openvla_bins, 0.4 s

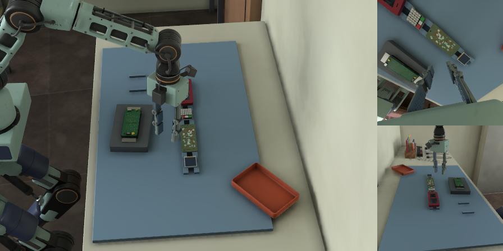R -60 14 1751, -3 76 65, 84 38 -40, 41. Camera 1319, -2 -72 -70

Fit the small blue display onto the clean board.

166 162 109 119 62 68 76
